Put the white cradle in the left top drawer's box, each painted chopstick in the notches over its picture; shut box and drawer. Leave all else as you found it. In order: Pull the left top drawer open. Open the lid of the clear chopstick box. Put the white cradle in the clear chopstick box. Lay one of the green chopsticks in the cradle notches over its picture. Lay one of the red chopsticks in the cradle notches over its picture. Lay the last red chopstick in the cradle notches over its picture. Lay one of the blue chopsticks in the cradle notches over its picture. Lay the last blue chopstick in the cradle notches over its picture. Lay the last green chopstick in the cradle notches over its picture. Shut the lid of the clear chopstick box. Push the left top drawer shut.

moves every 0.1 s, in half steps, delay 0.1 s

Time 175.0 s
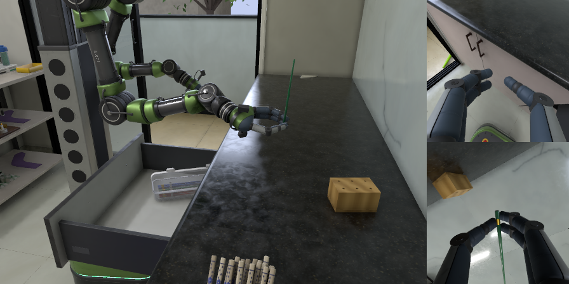C525 R546590475597513482521474594001t500491645i512509647m488509647e411593524 L496619630571564527536500407020t500520645i512482647m488482647e364580643

R397526566434490548500
R386526571437488549500t500507498m500492497
R375528577439484552500
R364532582443482554500
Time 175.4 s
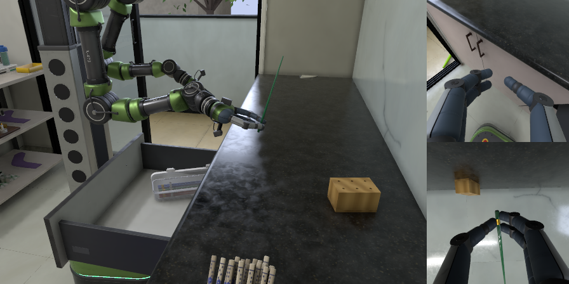C525 R527595488591535478515521597001t500491645i512509647m488508647e394593528 L496619630571565527536500407020t500520645i512482647m488482647e364580643

R358536584451478555500
R355542584460474557500
R354550582473472557500
R355558579481470559500
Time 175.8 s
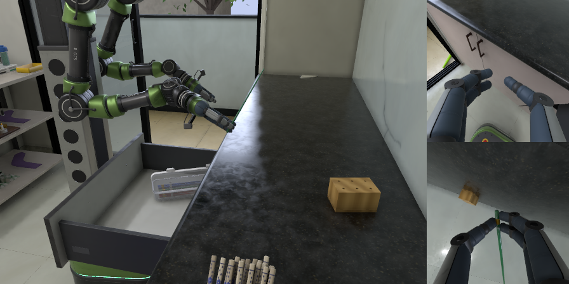C525 R506601500581554477495544589001t500491646i512509647m488508647e372588525 L495619630571564527536500407020t500520645i512482647m488482647e364580643

R360568576494470559500
R363578573502470560500
R368590567511474562500
R373602563517480564500
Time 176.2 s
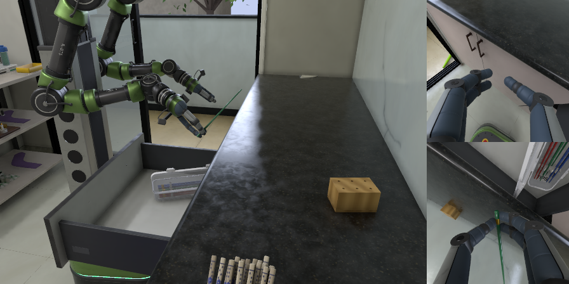C525 R480615513559580488463540584001t500491646i512509647m488508647e357580516 L495619630571564527536500407020t500520645i512482647m488482647e364580643

R381616555523490565500
R391626548526502565500
R407636536526518565500
R429638525523534565500
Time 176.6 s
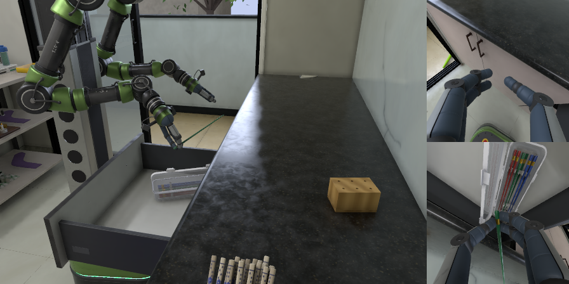C525 R463632520532595498452518586001t500491646i512509647m488508647e355579511 L495619630571564527536500407020t500520645i512482647m488482647e364580643

R451632511515546561500
R468620501510550555500
R476600495504538542500
R480578493500524527500
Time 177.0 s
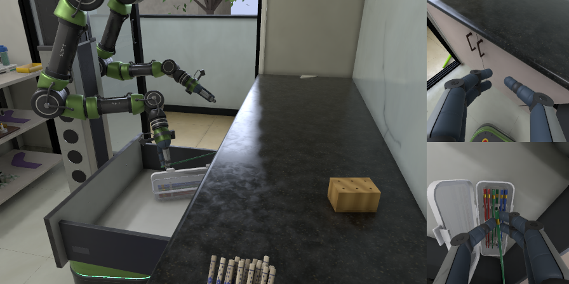C525 R454654522500600503472497596001t500491646i512509647m488508647e367586518 L495619630571564527536500407020t500520645i512482647m488482647e364580643

R484548495499510516500
hold
hold
hold
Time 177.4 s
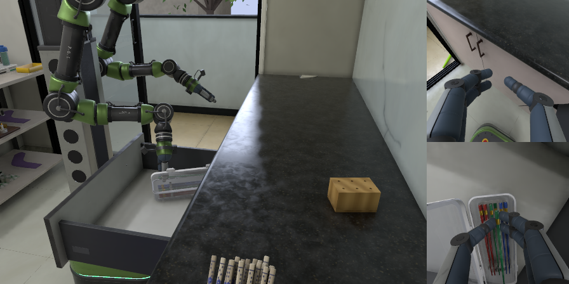C525 R451661522491600504479494598001t500491646i512509647m488508647e370587519 L495619630571564527536500407020t500520645i512482647m488482647e364580643

hold
R503514500499500506500
R504528499497498510500
R504536499497498510500
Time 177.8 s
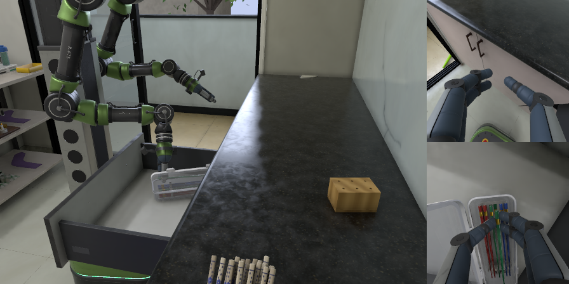C525 R451663522488599503479494598001t500491646i512509647m488508647e372588520 L495619630571564527536500407020t500520645i512482647m488482647e364580643

R503534500498500507500
R501522502498500504500
R501512502
hold
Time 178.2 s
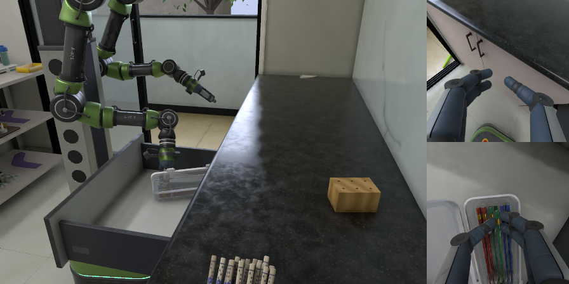C525 R452668522485599502479495598001t500491646i512509647m488508646e375589520 L495619630571564527536500407020t500520645i512482647m488482647e364580643

hold
hold
Rt500506497i500494498m500495498
Rt500502499i500498499m500498499
Rt500499500i500501500m500501500
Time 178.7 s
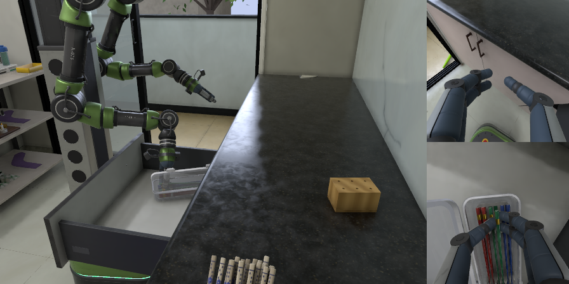C525 R452668522485599502479495598001t500490646i512509647m488508647e375589520 L495619630571564527536500407020t500520645i512482647m488482647e364580643

Rt500498500i500502500m500502500
Rt500497500i500503500m500503500
Rt500496500i500504500m500504500
Rt500496500m500504500
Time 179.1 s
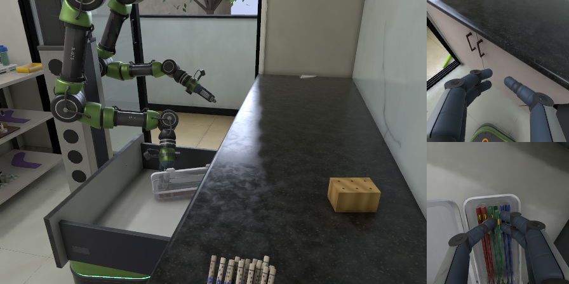C525 R452668522485599502479495598009t500486646i512513647m488512647e375589520 L495619630571564527536500407020t500520645i512482647m488482647e364580643

hold
Rt500499500
hold
R500496500
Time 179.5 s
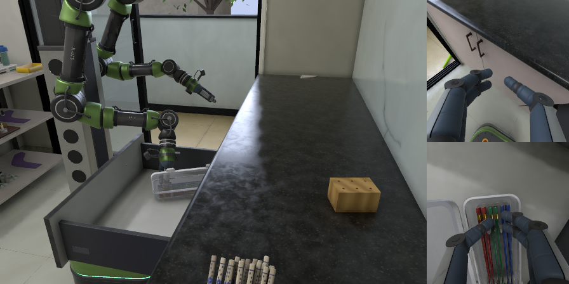C525 R452668522485599502479495598012t500484646i512514647m488514647e375589520 L495619630571564527536500407020t500520645i512482647m488482647e364580643

R500484500
R502468499
R503446498
R504432499
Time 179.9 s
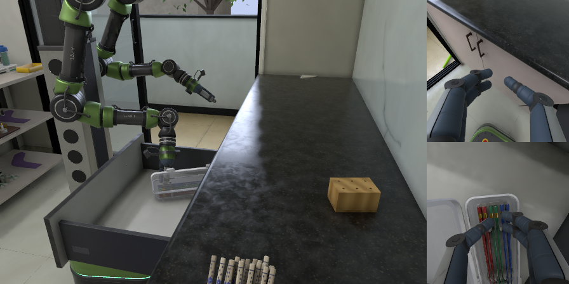C525 R452664521485599502479495598012t500484646i512514647m488514647e374588520 L495619630571564527536500407020t500520645i512482647m488482647e364580643

R504430499
R503440500
R503462500
hold
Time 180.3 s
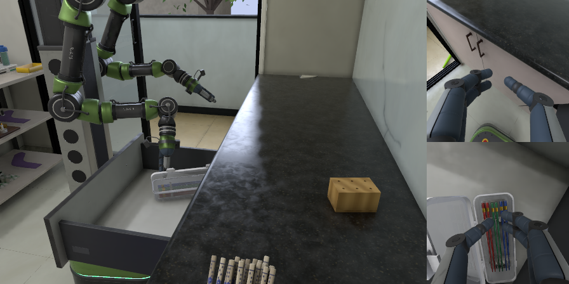C525 R452654521485599502479495598012t500484646i512514647m488514647e373588520 L495619630571564527536500407020t500520645i512482647m488482647e364580643

hold
R500498500
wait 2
R505480496501500494500t500492500i500508500m500508500
R512458489502500486500t500486500i500514500m500514500
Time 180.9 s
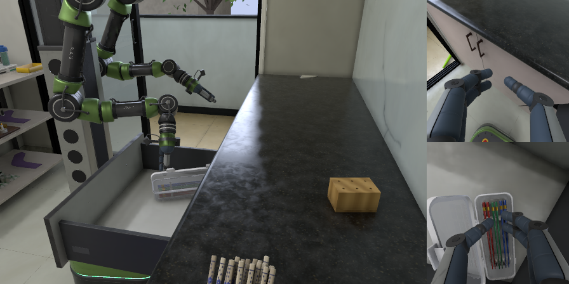C525 R453653521485599502478495598013t500484646i512514647m488514647e373588520 L495619630571564527536500407020t500520645i512482647m488482647e364580643

R521428482502502476500t500488500
R530412473502502469500
R546414461501502464500
R559430449503500463500
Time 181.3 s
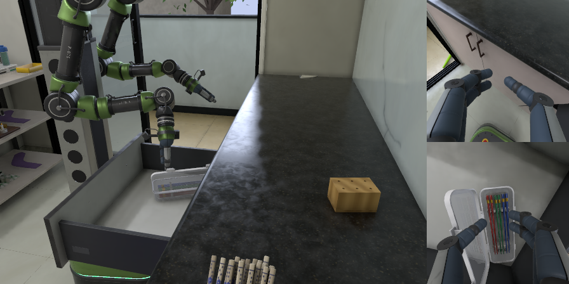C525 R457642518498600503479497598039t500471646i512527647m488527647e368586522 L495619630571564527536500407020t500520645i512482647m488482647e364580643

R574458438502500466500
R577486436502500472500
R560518453500502480500
R536546478501502487500
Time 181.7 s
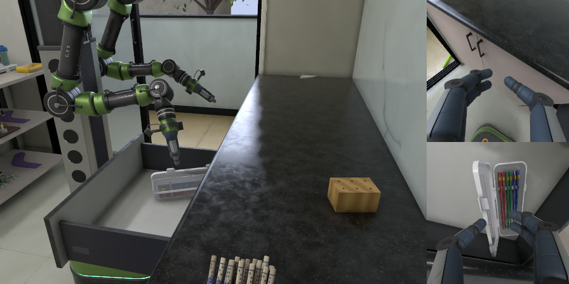C525 R469635509516599505478499598040t500471646i512528647m488528647e371587529 L495619630571564527536500407020t500520645i512482647m488482647e364580643

R515562504500500493500
R501564522
R491554542496500498500
R487542557490500497500
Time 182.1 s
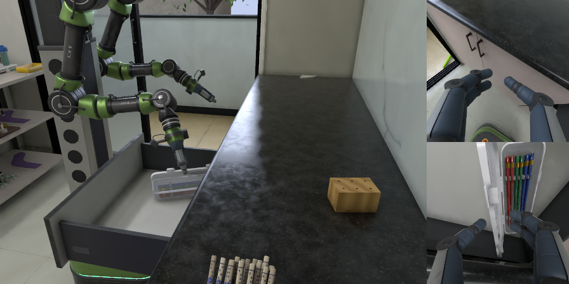C525 R472646510520598504479500598040t500471646i512528647m488528647e371587527 L495619630571564527536500407020t500520645i512482647m488482647e364580643

R484536566480500497500
R484534566471500494500
R485542563467500492500
R487546557466500490500
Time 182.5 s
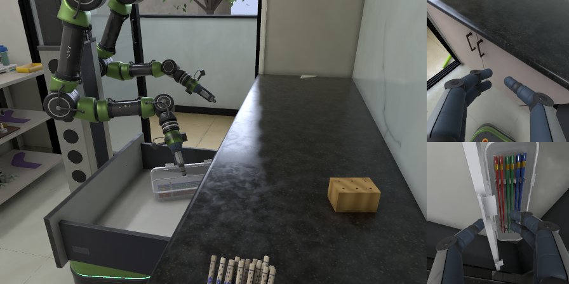C525 R469651519522597493479511597040t500471646i512528647m488528647e372587516 L495619630571564527536500407020t500520645i512482647m488482647e364580643

R489546553470500492500
R491540549475500493500
R490528544485500496500
R491516539
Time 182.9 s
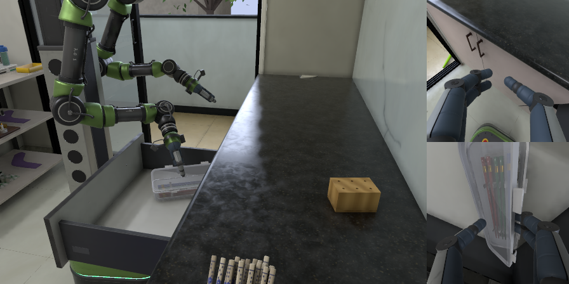C525 R467659528527593476480530593040t500471646i512528647m488528647e381589511 L496619630571564527536500407020t500520645i512482647m488482647e364580643

R493506528
hold
hold
hold
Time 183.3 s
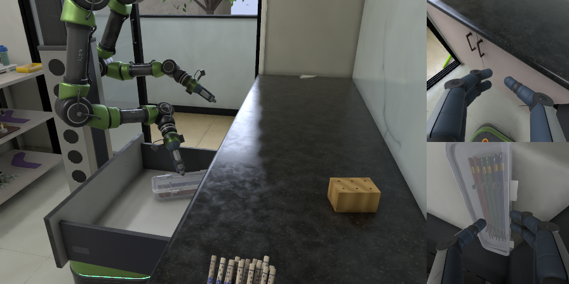C525 R467659532527593475480531593040t500471646i512528647m488528647e383590510 L495619630571564527536500407020t500520645i512482647m488482647e364580643

hold
R500492500t500506500i500494500m500495500
R500484500
R502478499504500502500t500506500i500493500m500495500
R503476498510500503500t500506500i500493500m500495500
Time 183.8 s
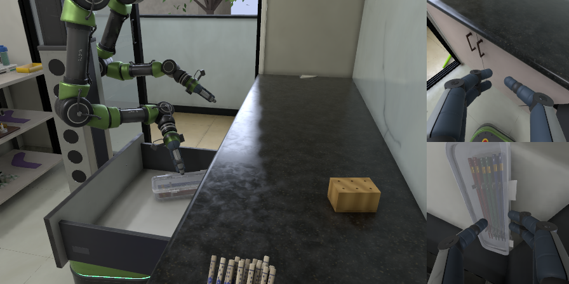C525 R467658532527593476480530593030t500476646i512523647m488524647e383589510 L495619630571564527536500407020t500520645i512482647m488482647e364580643

R506484498518500504500t500506500i500493500m500495500
R509490498524500505500t500506500i500493500m500495500
R510496497526500505500t500506500i500493500m500495500
R510498497526500505500t500506500i500493500m500495500
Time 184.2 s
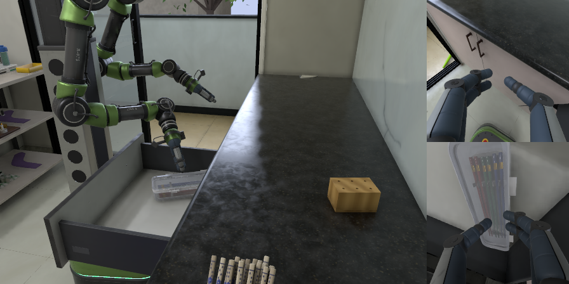C525 R468656532524596485479520596017t500483646i512516647m488519647e379589511 L495619630571564527536500407020t500520645i512482647m488482647e364580643

R509500496525500504500t500506500i500493499m500495500
R509502496524500505500t500506500i500493499m500494500
R508506497520500503500t500506500i500494500m500494500
R506510498517498503500t500506500i500496500m500494500
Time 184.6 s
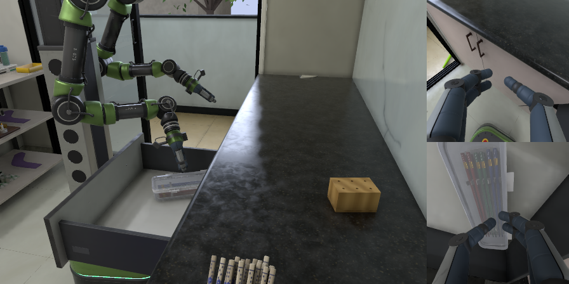C525 R469656531521598499479506598003t500490646i512507647m488513647e376588515 L495619630571564527536500407020t500520645i512482647m488482647e364580643

R503516500m500494500
R500516500506500501500m500494500
R500512500t500504498i500496499m500497499
R500506500t500507497i500494498m500496498
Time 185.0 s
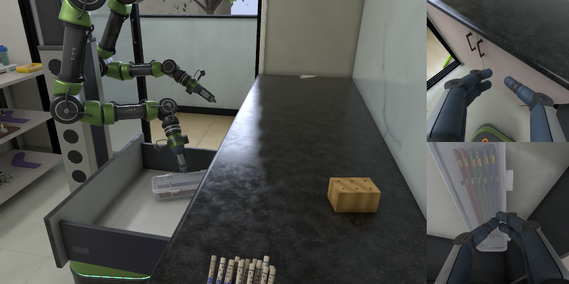C525 R470659531520598504479500598000t500495646i512505647m488506647e376588516 L495619630571564527536500407020t500520645i512482647m488482647e364580643

Rt500509496i500492497m500494497
Rt500507497i500494497m500495498
Rt500502499i500498499m500499500
Rt500499500i500499499m500501500
Rt500500499
Rt500501499
Rt500503499i500498499m500499499
Ri500497499
R500502500
R500508500
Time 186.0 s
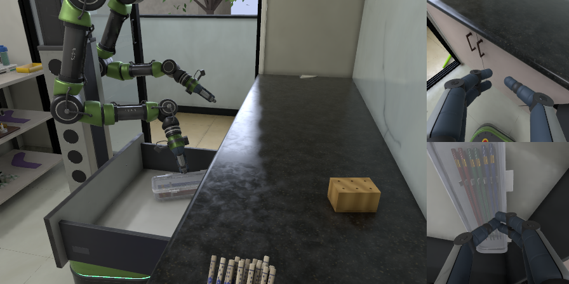C525 R470659531520598504479500598000t500496645i512504647m488506646e376588516 L495619630571564527536500407020t500520645i512482647m488482647e364580643

R500512500m500499500
R500514500t500502499
R500514500i500498499
R500514500
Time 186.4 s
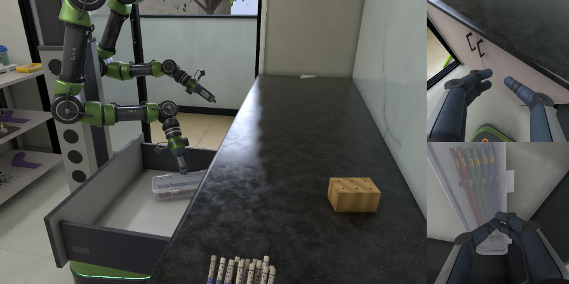C525 R470661531520598505479500598000t500496645i512504646m488506646e376589516 L495619630571564527536500407020t500520645i512482647m488482647e364580643

R499516498
R499516498i500498500
R499518498
R499516498
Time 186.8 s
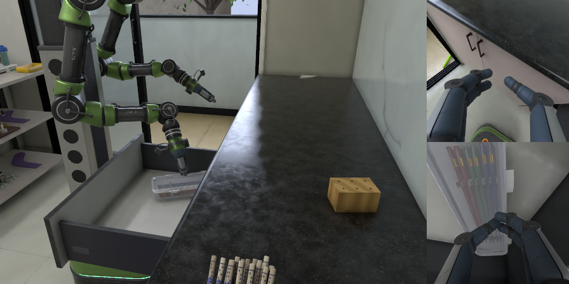C525 R470662532520598505479500598000t500496645i512504646m488506646e377589516 L495619630571564527536500407020t500520645i512482647m488482647e364580643

R499518498
R498520497
R499522496
R499524496t500507497i500496500m500495498
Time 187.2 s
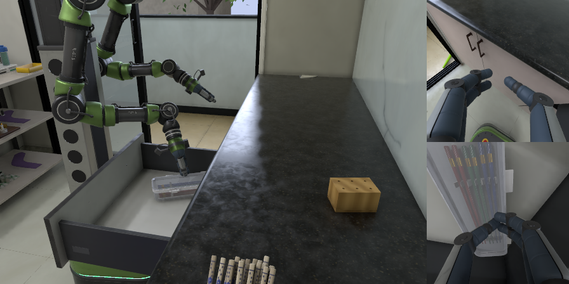C525 R470662532520598505479500598000t500496645i512502644m488506646e377589516 L495619630571564527536500407020t500520645i512482647m488482647e364580643

R499526496t500515492i500489496m500489495
R496526495t500522487i500484493m500483491
R496526495
Rt500519488
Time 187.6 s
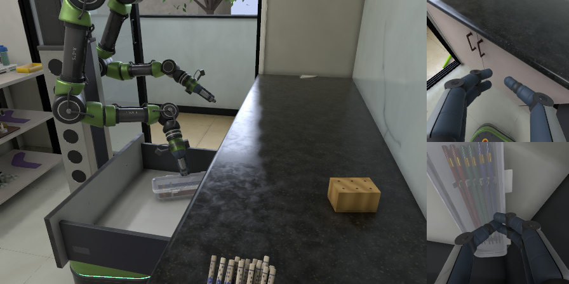C525 R470663532520598505479500598000t500500643i512501642m488503645e377589516 L495619630571564527536500407020t500520645i512482647m488482647e364580643

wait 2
R497510492
R497496492
R497474492
R496456495
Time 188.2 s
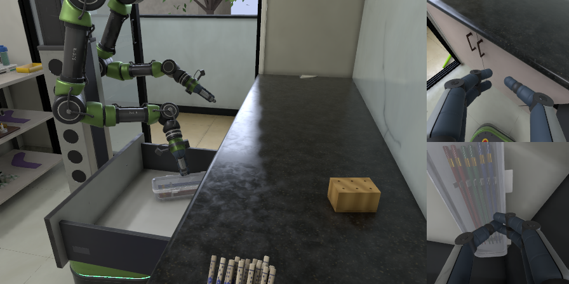C525 R470662531520598504479500598000t500500643i512501644m488503645e377589516 L496619630571564527536500407020t500520645i512482647m488482647e364581643

R499444498
R498450501
R498466501
hold
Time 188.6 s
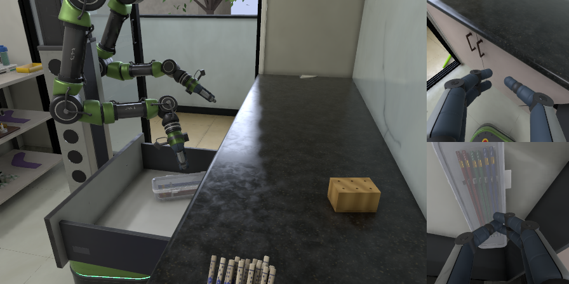C525 R470653531520598504479500598000t500500643i512501644m488503645e375588516 L495619630571564527536500407020t500520645i512482647m488482647e364581643

Rt500515491i500487494m500488494
Rt500509495i500492497m500493497
Rt500503498i500497499m500498499
Rt500498501i500502501m500503501
Rt500498500
Ri500502501
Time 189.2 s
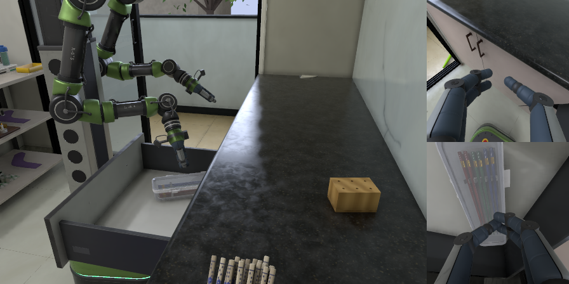C525 R470653531520598504479500598000t500496644i512502645m488505646e375588516 L495619630571564527536500407020t500520645i512482647m488482647e364580643

L502502499
hold
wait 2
Ri500502501 B499500501
Rt500499500m500499500 B491497511
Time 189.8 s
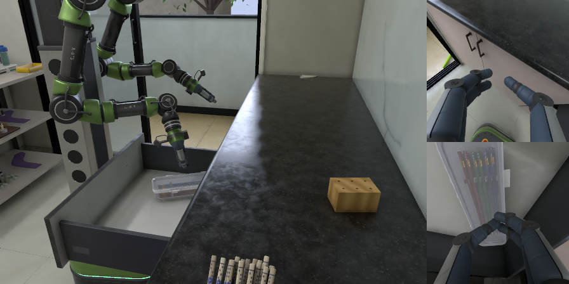C525 R470653531520598504479500598000t500496644i512502645m488506646e375588516 L496619630571564527536500407020t500520645i512482647m488482647e364581643

B477492529
B464486545
B459485550
B464487544
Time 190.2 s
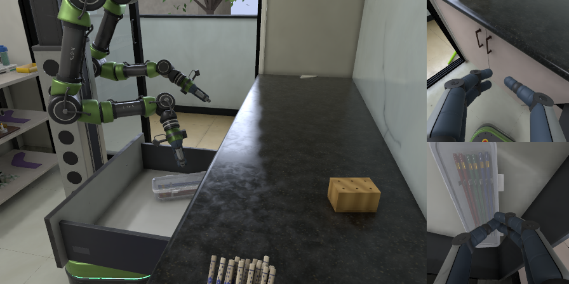C525 R462653537520598507468500595000t500495644i512503646m488505646e369588510 L477619638568565535546500411020t500520645i512482647m488482647e345580637

B477492527
hold
hold
hold
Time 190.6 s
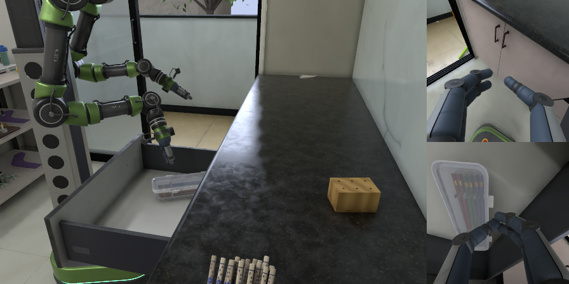C525 R457653538520598508464500593000t500495644i512503646m488505646e367588509 L467618639567564538550500413020t500520645i512482647m488482647e337581633

hold
hold
Rt500501500i500501500
hold
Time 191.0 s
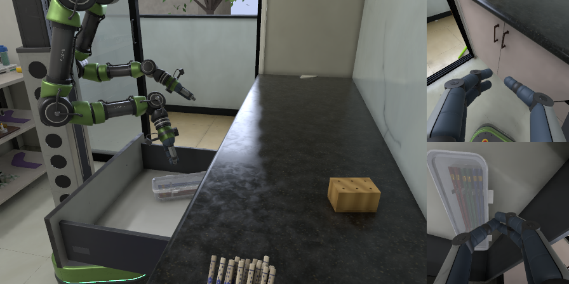C525 R459653539519598508464500593000t500495644i512503646m488505646e367588508 L469619640566564538550500413020t500520645i512482647m488482647e337581633

hold
hold
hold
hold
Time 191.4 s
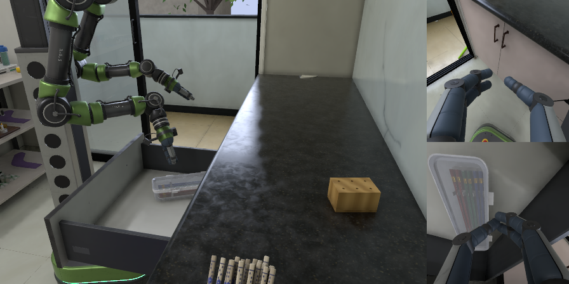C525 R459653539519598508464500593000t500495644i512504646m488505646e367588508 L469619640566564538550500413020t500520645i512482647m488482647e337581633

hold
R503496494504512500500t500499500i500501500 L489500483497504504500t500496501i500505500m500505500
R510494488510526497500t500495501i500505501m500503501 L477504465495508507500
R518490477516546496500t500491501i500509501m500506501 L459506438491514514500t500496501
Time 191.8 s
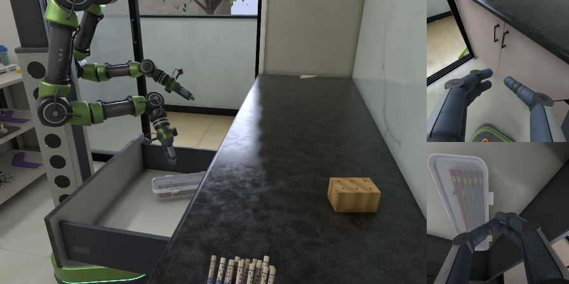C525 R459653538520598509469498595000t500494644i512505646m488505646e367588509 L468619638566566536548500413014t500517646i512485647m488485647e336580634

R524486467522562495500t500491501i500509501m500507501 L441510416490518519500t500497499i500503499m500503499
R532480457529578494500m500505500 L423512395490526525500t500493497i500506498m500506498
R538478447534592492500 L410516382492532529500t500499500i500501500m500501500
R541474440537600488500i500501500 L403516377495538530500
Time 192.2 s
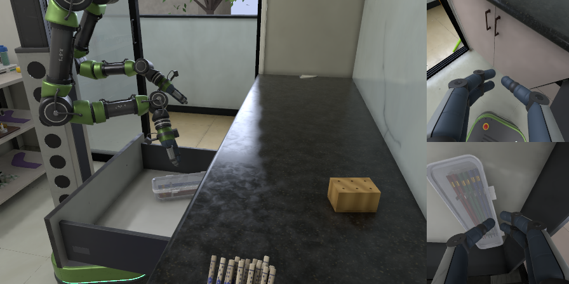C525 R464650532528595514507484598010t500485645i512514647m488512647e368589515 L457621622561575525537501407005t500512644i512490646m488490646e333577647

R543474435537604485500t500501500m500501500 L399516374495542530500t500502501i500498501m500498501
R541474431536604482500t500501500i500499500 L398514373497544529500
R540474430536604479500 L397514371498544526500i500499500
R540474430537602476500 L396512369499542525500
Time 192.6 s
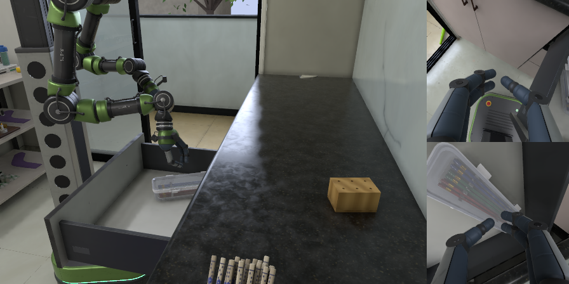C525 R471646523542590513552464578010t500486645i512513647m488512647e371590522 L442624604554584512517503401008t500514645i512488647m488488647e342576668

R540474430539602475500 L396510369498540521500
R538472431540602473500 L395512370498536519500
R535472432542600472500 L393516371498532517500
R530470433543600469500 L393524371496526513500
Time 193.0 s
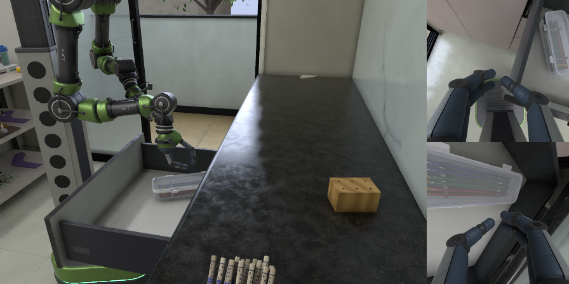C525 R478642511559580502577443529009t500486645i512513647m488512647e373591527 L425626583545589501495503400008t500514645i512488647m488488647e365581676

R527468434545598470500 L395532372497522511500
R522464434548598471500 L399544379497520506500
R518462434552596473500 L407554390497518504500
R514460432555596476500 L429570420496512502500
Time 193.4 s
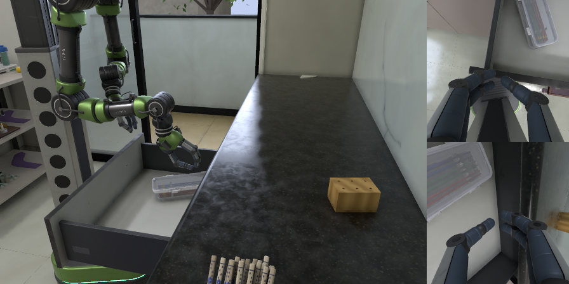C525 R482636500569571485566431470009t500486645i512513647m488512647e374591530 L409631563540591494482502402009t500514645i512488647m488488647e382587667

R512460431558594477500 L455580451496508502500
R507460431561592480500 L478580480
R504458430565590482500 L492568493498502501500
R502456429570586487500 L497544499
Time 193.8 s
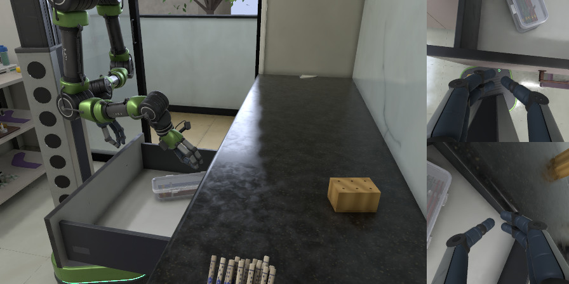C525 R484630489566570472528443423009t500486645i512513647m488512647e379592532 L401644554540591491478500402009t500514645i512488647m488488647e384589662

R501456428571582490500
R496456432569574494500
R493458438563562495500
R493464452552548496500
